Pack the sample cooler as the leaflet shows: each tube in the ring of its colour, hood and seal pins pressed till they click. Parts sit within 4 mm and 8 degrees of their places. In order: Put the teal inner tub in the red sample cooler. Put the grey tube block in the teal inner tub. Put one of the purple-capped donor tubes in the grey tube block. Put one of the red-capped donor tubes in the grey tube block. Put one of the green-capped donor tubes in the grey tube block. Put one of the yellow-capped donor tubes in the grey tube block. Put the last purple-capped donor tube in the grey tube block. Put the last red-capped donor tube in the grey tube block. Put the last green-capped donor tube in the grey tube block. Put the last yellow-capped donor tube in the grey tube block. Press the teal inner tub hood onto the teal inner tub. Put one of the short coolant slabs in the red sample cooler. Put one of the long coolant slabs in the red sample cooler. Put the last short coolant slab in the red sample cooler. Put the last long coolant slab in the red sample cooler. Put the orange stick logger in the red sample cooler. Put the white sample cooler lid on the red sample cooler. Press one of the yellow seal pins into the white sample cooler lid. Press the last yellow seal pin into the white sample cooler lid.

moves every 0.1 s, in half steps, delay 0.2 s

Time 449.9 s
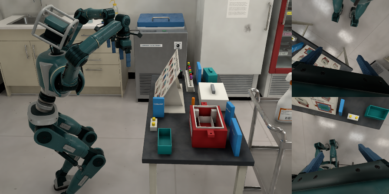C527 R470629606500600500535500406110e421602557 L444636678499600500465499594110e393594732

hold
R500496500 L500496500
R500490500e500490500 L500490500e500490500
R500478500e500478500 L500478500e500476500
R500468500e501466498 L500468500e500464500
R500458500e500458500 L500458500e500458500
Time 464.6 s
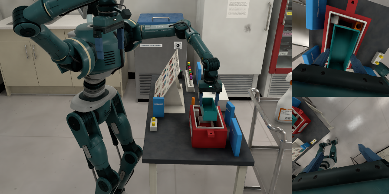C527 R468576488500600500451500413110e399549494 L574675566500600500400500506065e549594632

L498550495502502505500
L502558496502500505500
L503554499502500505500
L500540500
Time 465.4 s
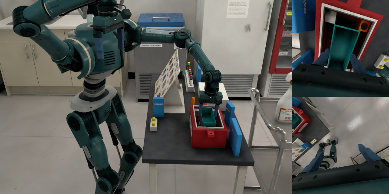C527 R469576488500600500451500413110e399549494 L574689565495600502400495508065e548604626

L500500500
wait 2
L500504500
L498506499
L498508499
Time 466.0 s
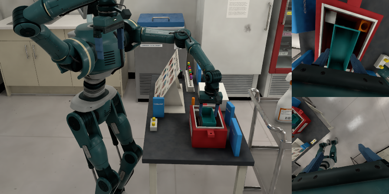C527 R468576488500600500451500413110e399549494 L574689565495600502400495508065e548604626

L500508500
L503506499
L505502498
L504500497
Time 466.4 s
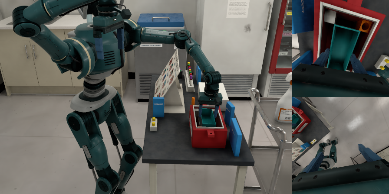C527 R468576488500600500451500413110e399549494 L574691565495600503400495508065e548605626

L501500498498500499500
L500502500497500496500
L500506500496502494500
L497506501496500494500
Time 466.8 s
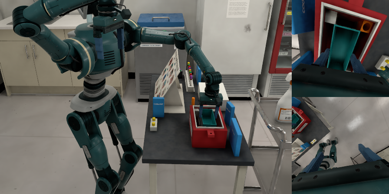C527 R468576488500600500451500413110e399549494 L575692564495600502400495508065e547606625

L497506501496500494500
L497504501
hold
hold
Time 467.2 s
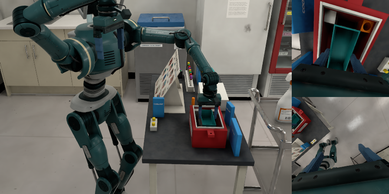C527 R468576488500600500451500413110e399549494 L574693565500600499400500508065e548605627

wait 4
L499500502
hold
hold
hold
L502516501
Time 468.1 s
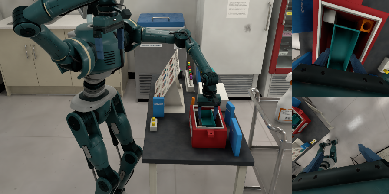C527 R468576488500600500451500413110e399549494 L574693565500600499400500508065e548605628

L502534501
L502542501
L503536499500500500512
L502522501
L500508500
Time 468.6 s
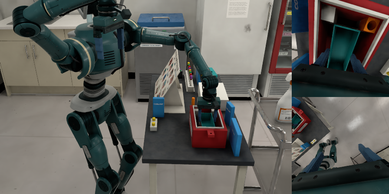C527 R469576488500600500451500413110e399549494 L574699565499600500400499508065e548609627

hold
hold
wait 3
L500478500
L500454500e504462509
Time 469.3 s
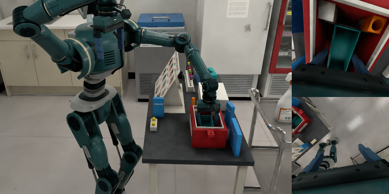C527 R468576488500600500451500413110e399549494 L574702565499600500400499508077e547611626

L500428500
L500416504500500500507
L509414522
L518424545500498500500
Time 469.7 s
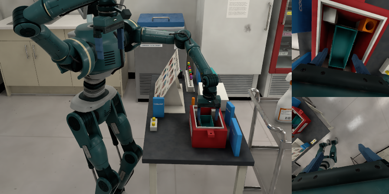C527 R468576488500600500451500413110e399549494 L574693565500600500400500508077e548604627

L527448574500494500500
L534472596500492500500
L538492611502486501500
L537500613501480503500
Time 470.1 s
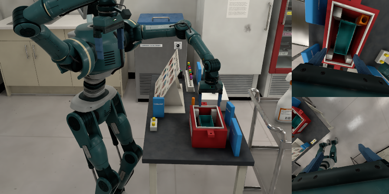C527 R468576488500600500451500413110e399549494 L578678574500600499400500506084e550594638

L535504612500474500500e493494580
L533504611500472500500
L533502611500470500500e486512580
L534502614500470500500
